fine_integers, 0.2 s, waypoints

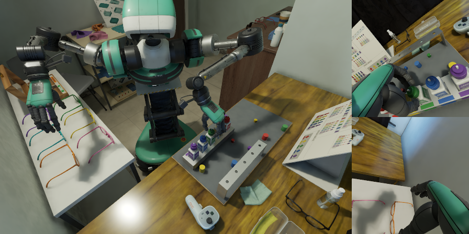R 443 -398 277, 0 0 -100, 100 0 0, 96, tips 15 -12 123, 21 106 124, 4 106 125, -13 107 122, -28 104 102. L 528 160 120, 0 -2 -100, -78 -63 1, 31, tips 15 -24 124, 24 -70 125, 6 -70 125, -10 -40 66, -21 -39 60. Base. Camera 987 -66 706, -70 12 -70, 22 97 -5
44334,-39829,27662,22213,22214,-17,9600,1495,-1203,12306,2111,10564,12424,395,10632,12533,-1254,10668,12163,-2815,10435,10223,52778,16031,12004,28220,-13434,50,3134,1462,-2388,12416,2415,-6994,12528,595,-7050,12505,-986,-4020,6570,-2134,-3897,5954,0,0,0

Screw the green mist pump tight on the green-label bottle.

44360,-39822,27691,22212,22218,-4,9600,1492,-1200,12307,2113,10562,12425,393,10631,12533,-1256,10666,12164,-2816,10434,10224,52878,15975,12006,31257,-1733,-64,3087,1483,-2454,12419,2414,-6900,12529,591,-6965,12500,-989,-4021,6548,-2065,-3910,5899,28,-22,-5
